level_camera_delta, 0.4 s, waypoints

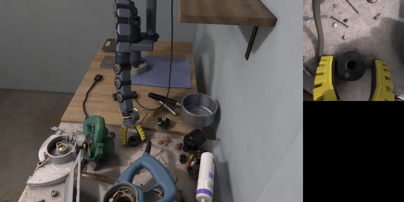R -62 704 610, 20 80 -56, -94 0 -33, 55. Camera 710, 1 64 77, 100 -2 0

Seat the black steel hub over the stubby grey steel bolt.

R500499500500500500460
